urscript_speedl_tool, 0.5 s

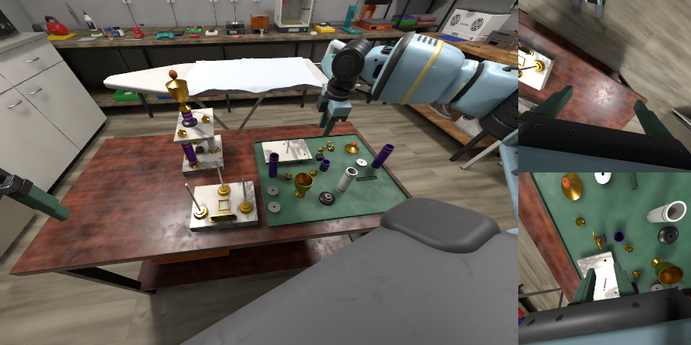R 215 339 485, 1 99 13, 6 13 -99, 33. L -386 261 111, 0 100 0, -90 0 -44, 110. Base. Head -26 49. Camera 507, 0 76 65, 100 0 0

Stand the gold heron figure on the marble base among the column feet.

speedl(in_tool([0.053, -0.025, 0.094, 0.02, -0.03, 0.00]), a=5) # right
rq_move(179) # right
speedl(in_tool([0.000, 0.000, 0.000, 0.00, 0.00, 0.00]), a=5) # left
rq_move(0) # left
set_base([0.000, 0.000, 0.000])
set_head([0.00, 0.00])
